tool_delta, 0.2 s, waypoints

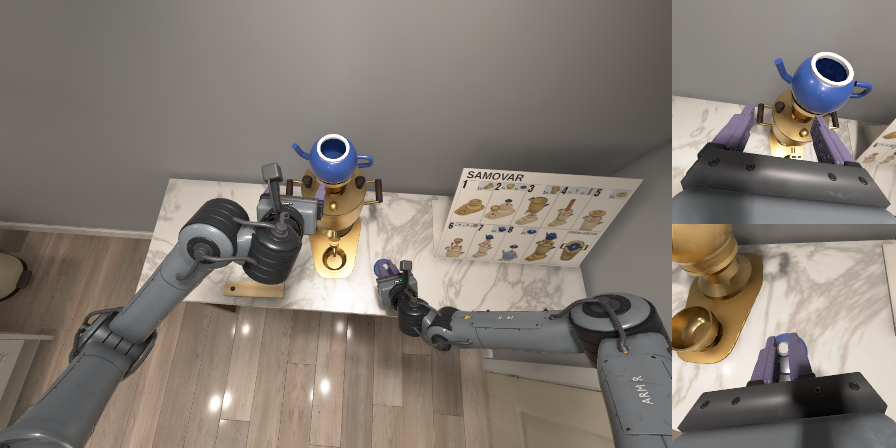R 142 882 209, -17 68 71, 97 0 23, 18. L -73 549 283, 8 62 78, 99 0 -10, 80. Base. Head 5 69. Camera 915, 0 93 36, 100 0 0

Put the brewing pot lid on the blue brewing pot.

R501499500500501501482 L476487505503500497500 B500500500 E495500
